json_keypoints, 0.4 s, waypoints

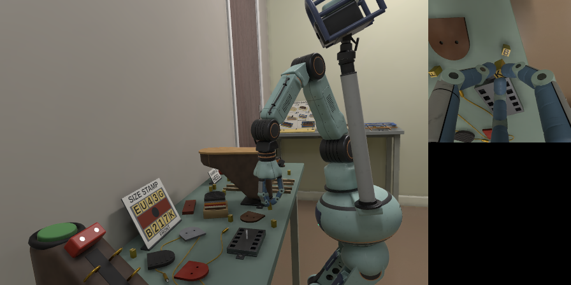R 240 342 96, 0 -1 -100, -54 84 -1, 10, tips 0 -14 146, 10 5 145, -12 8 147. Base. Camera 130 1334 485, 28 -95 -17, -96 -27 -8
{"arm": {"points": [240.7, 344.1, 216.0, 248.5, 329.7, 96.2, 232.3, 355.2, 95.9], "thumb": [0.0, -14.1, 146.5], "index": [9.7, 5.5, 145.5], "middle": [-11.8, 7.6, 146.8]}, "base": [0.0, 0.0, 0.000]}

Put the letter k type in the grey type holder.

{"arm": {"points": [253.5, 384.7, 212.0, 263.5, 382.7, 92.0, 243.8, 386.4, 91.9], "thumb": [0.0, -4.2, 141.6], "index": [0.1, 0.7, 139.9], "middle": [1.0, -2.2, 139.0]}, "base": [-0.1, 0.0, 0.000]}
